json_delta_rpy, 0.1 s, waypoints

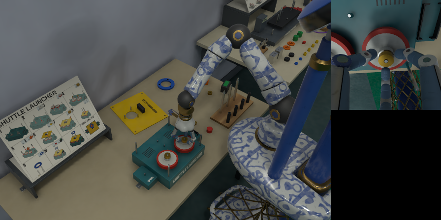R 359 243 870, -1 -1 -100, -39 -92 1, 37, tips 0 -26 146, 23 13 147, -23 13 147. Base. Camera -353 924 2022, 56 -44 -70, -62 -78 0

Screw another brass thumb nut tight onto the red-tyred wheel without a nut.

{"arm": {"position": {"x": 0.2, "y": -0.4, "z": -0.4}, "rotation": {"roll": 0.4, "pitch": -0.3, "yaw": -4.1}, "grip": 0.16, "thumb": {"thumb_x": 0.0, "thumb_y": 6.9, "thumb_z": 0.0}, "index": {"index_x": -7.8, "index_y": -4.7, "index_z": 0.1}, "middle": {"middle_x": 6.8, "middle_y": -4.1, "middle_z": 0.1}}, "base": {"forward": 0.0, "left": 0.2, "turn_left": 0.0}}
